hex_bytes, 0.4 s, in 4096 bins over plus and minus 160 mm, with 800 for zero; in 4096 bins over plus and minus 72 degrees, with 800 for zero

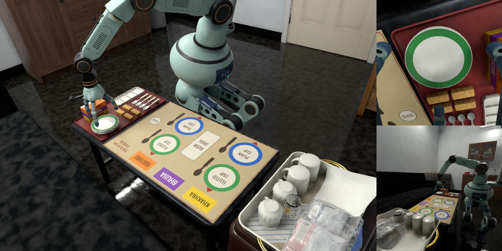R -464 720 1052, -1 100 0, -5 0 100, 136, tips 0 -77 147, 66 38 147, -66 38 147. Base. Camera 1240, -5 62 79, 100 8 0

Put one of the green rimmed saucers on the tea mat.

7F680884780080080004D800800800800800800800800800800800800
